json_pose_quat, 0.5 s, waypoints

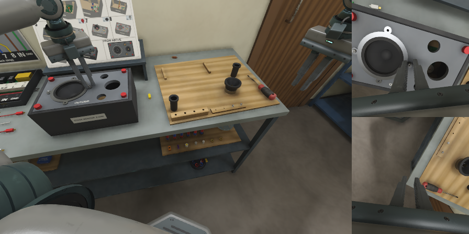R 685 -228 979, 0 0 -100, 62 78 0, 20. L 466 505 947, 1 0 -100, 83 -56 1, 15. Base. Camera 128 28 1322, 60 22 -77, 34 -94 0
{"right": {"position": [0.685, -0.228, 0.979], "rotation": [0.000, -0.329, -0.944, 0.002], "gripper": 0.020}, "left": {"position": [0.466, 0.505, 0.947], "rotation": [0.003, 0.883, 0.469, 0.003], "gripper": 0.015}, "base": [0.000, 0.000, 0.000]}

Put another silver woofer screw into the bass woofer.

{"right": {"position": [0.684, -0.228, 0.979]}, "left": {"position": [0.464, 0.504, 0.946], "rotation": [0.001, 0.472, 0.882, -0.002]}}
